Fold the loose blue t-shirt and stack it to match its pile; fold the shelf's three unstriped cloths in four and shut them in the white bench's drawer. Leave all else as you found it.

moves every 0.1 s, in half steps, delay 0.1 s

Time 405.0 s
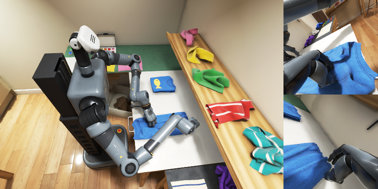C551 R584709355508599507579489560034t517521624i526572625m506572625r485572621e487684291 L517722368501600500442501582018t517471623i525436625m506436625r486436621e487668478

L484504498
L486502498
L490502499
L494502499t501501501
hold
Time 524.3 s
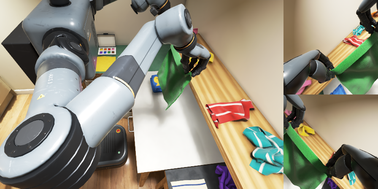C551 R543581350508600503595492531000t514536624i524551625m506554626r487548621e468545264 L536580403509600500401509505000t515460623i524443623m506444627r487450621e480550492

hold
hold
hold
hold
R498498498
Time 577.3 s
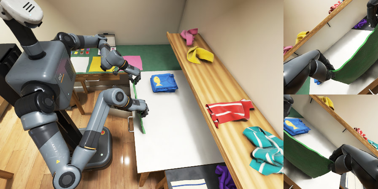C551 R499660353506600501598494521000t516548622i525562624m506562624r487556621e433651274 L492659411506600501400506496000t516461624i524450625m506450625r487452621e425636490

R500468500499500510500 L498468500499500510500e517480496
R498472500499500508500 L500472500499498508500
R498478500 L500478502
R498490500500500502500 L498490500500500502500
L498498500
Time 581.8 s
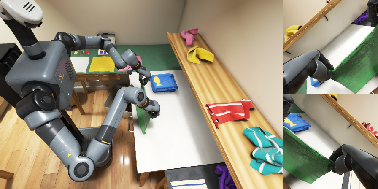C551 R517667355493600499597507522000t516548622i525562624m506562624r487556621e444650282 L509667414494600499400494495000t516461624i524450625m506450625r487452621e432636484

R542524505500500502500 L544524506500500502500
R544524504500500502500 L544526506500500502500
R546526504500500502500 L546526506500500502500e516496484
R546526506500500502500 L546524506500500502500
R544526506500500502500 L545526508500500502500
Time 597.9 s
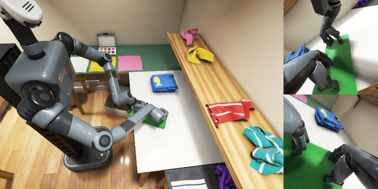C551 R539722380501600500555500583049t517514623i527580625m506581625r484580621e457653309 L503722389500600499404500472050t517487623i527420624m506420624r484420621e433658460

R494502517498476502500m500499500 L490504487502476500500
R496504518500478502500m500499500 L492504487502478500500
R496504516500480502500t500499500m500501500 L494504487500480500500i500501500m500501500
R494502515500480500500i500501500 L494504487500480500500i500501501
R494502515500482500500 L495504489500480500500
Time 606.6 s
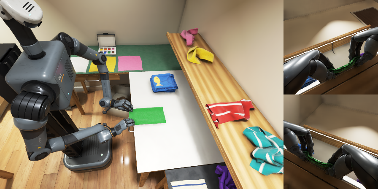C551 R487724371573548549549414512003t516533624i524553625m506552626r487549621e375678306 L484723395583548471450586499003t516463625i524444625m506443626r487452621e421661471

Rt506541480i498475488m500486493 Lt502482494i499509496m500506497
Lt504466487i499515493m500510495
Rt506540479i498475487 Lt507454477i498522488m500514493
Rt506540479
Rm500486492
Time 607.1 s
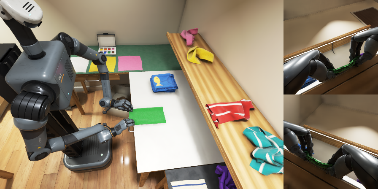C551 R487724371573548549549414512000t516535624i524551625m506551626r487548621e375678306 L484723395583548471450586499000t516460625i524445626m506443626r487452621e421661471

R500500500
R502494500501500504500 L502494500500500502500
R506482501501500508500 L504484501497498508500
R508474499500502512500 L508474501496498512500
R510468499500502514500 L510468503496498514500
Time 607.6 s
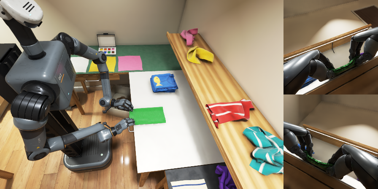C551 R488720372570552549554417511000t516535624i524552625m506551626r487548621e373678307 L485720395581552471445584497000t516460624i524444626m506443626r487452621e421659474

R512466502500502516500 L512468504496498518500
R514464500502504518500 L514468502495496520500
R516466500501504520500 L518466502493496519500
R518466500499502522500 L518466502493498519500e509470521
R520468501499502522500 L520468503495498522500
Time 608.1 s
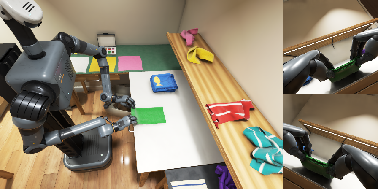C551 R492712372560564548569428510000t516535624i524551625m506551626r487548621e367677316 L489711396571564470431572491000t515460624i524445625m506443626r487452621e422652481

R524468501499500524500 L524468503497500522500
R526468501499500524500 L526470503497500524500
R528470502497500524500e522508549 L528470504495500524500
R530472502497500526500e536512533 L530472504495500526500
R532474502496500528500e546514518 L532474504497500526500
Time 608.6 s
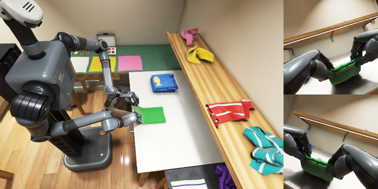C551 R499704373544577547583446511000t515535624i524551625m506551625r487548621e371679329 L496704396554577467417554489000t515460624i524445625m506443626r487452621e424643486

R534478502499500526500e556516505 L536478505497500526500
R536480503499500526500e565518494 L538482505497500526500
R540482503497500526500e574516485 L540482505497500526500
R544484504497498526500e583512480 L544484506497500526500
R546488504497498524500e588508475 L546486506497500524500
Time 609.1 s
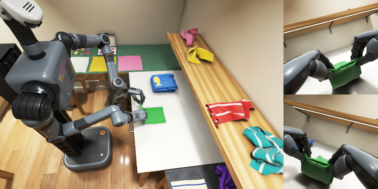C551 R509699374523586545594469512000t515535624i524551625m506551625r487548621e390683328 L506699397534587463406531487000t515460624i524445625m506443626r487452621e430632487

R546490504497500524500e590502471 L546490506497500524500
R544492504497500524500e588496471 L546494506499500524500
R544494504497500522500e584490470 L544496506499500522500
R542500503497502522500e580486472 L541500507497500522500
R540504503497502520500e574482473 L539504507497500522500
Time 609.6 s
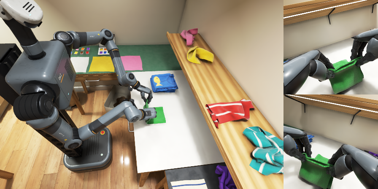C551 R520698375503591542599491512000t515535624i524551625m506551625r487548621e414682320 L517698399514591460401510488000t515460624i524445625m506444626r487452621e438623483

R536506503498500518500e568478474 L538508505499500520500
R532510502498500516500e562476476 L536510505500500516500
R530512502498502516500e550478486 L531512506500500514500
R526512503498502514500 L528510506498500514500
R516508502499500508500 L520506505499500510500
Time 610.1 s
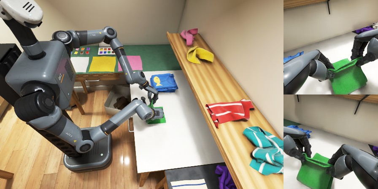C551 R529701376489591540599508511000t515535624i524551625m506551625r487548621e430676317 L526701399499591459401493488000t515460624i524446625m506444626r487452621e446616476

R506504501
hold
hold
hold
R500502500 L502502502
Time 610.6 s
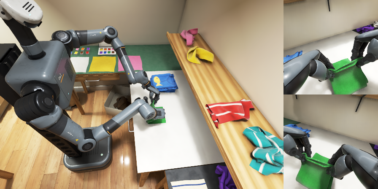C551 R530701376488591540599508511000t515535624i524551625m506551625r487548621e431676317 L527701400497591458401492488000t515460624i524446625m506444626r487452621e447615475

R508506501499498504500 L508506503499500504500
R516510502499498508500 L516510504501500506500
R522514503499500508500 L522514505501502508500
R524518503499500510500 L526516505499502510500
R526520505498500512500 L528520506500500512500e526476451
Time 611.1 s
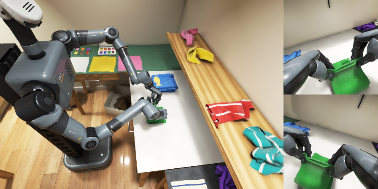C551 R534704377482590539598515511000t515535624i524551625m506551625r487548621e437672319 L531704400491590458402485490000t515460624i524446625m506444626r487452621e450612469

R526522505498500512500 L530522506500500512500
R526524503498500512500 L530522506500500512500
R526526503498498512500e539474507 L530522504500500512500
R524526503499500510500e538472499 L528522504501500510500
R522528501499500510500e532472504 L522528503501500510500
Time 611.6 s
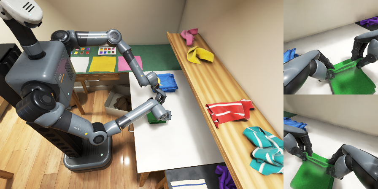C551 R541710378471588538596527510000t515535624i524551625m506551625r487548621e448665322 L539710401481588457404474490000t515460624i524446625m506444626r487452621e456613455

R518528502499500508500 L520526503501500510500
R516528502499500506500 L518524502501502508500
R514524502499500506500 L516520502499502506500
R510520501499500506500 L510518501499500506500
R504512501 L504512501
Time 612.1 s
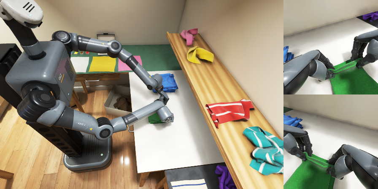C551 R545717378465586537593534510000t515535624i524551625m506551625r487548621e455659327 L543717402473586456406466491000t515460624i524446625m506444626r487452621e456626446

hold
hold
hold
R502500498501500494500t507539481i498476488m500487493 L504500501501500494500t508460478i498522489m500514493
R504500499502500488500t505526489i499488494m500497496r499508501 L508500503502500488500t505474487i499512494m500505496r499492501
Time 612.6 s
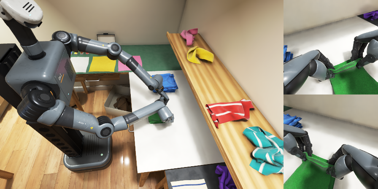C551 R546717378466586537594533510000t515535624i524551625m506551625r487548621e454659327 L544717402475587457406468491000t515460624i524446625m506444626r487452621e456626446

R502498498502500484500t502499499i501510501m500515500r498521502 L508500503502500484500t502503498i501491500m500489499r498480502
R502498498502500484500t502481500i503527500m500526500r497529500 L508500503502500484500t502524499i502477500m500482499r497469501
R502498496500500484500t502476500i503528499m500522500r498521499 L506500503502500484500t502529500i502480500m500483500r498479499
R504498499502500484500t501478500i502523498m500517499r499510498 L506500503500500484500t501527500i502480499m500484500e503478504
R504498501502500486500t500491500i501509499r499506499 L510498503500500484500t500511500i501492500m500491500r499494499
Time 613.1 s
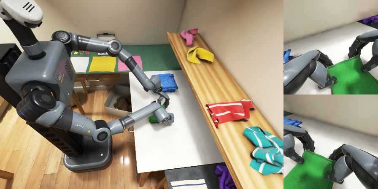C551 R547717378479590539598518510046t517515624i526579625m506577625r485576621e449664324 L546717402488590459402482490045t517485624i526424625m506424625r485424621e456622449

R504496501502500486500i500501500 L508498501500500486500t500502500m500496500e499492504
R504498501502500484500t500501500m500501500 L504500499500500486500r500497500e493510519
R506498501502500484500 L502500498502500486500i500501500
R508496503502500486500 L504500497500500486500
R508494501502500486500 L508496501500500484500
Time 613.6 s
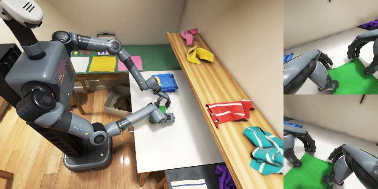C551 R549716378492591540599504510050t517513624i527580625m506580624r484580621e445667322 L548717402500592460401496490050t517487624i527420625m506420625r484420621e454626454

R506496501502500484500 L506496501500500484500
R506494501502500484500 L506492501500500484500
R504490501502500488500 L504490501500500488500
R502486500501500492500 L504484501499500490500
R504476501501502492500 L504476501501500492500
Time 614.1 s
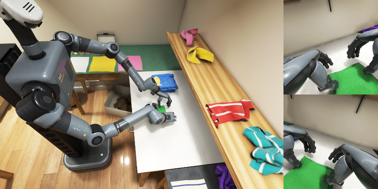C551 R551714378503591541599492511050t517513624i527580625m506580624r484580621e442669321 L550714402512591460401509490050t517487624i527420625m506420625r484420621e449635460

R504468499501502492500 L504470501501500494500e496488516
R502462500499500494500 L504462499499500494500e500482516
R500462500499500494500 L500462500501500494500
R500476500501500496500 L500476500501500496500
R500492500 L500490500
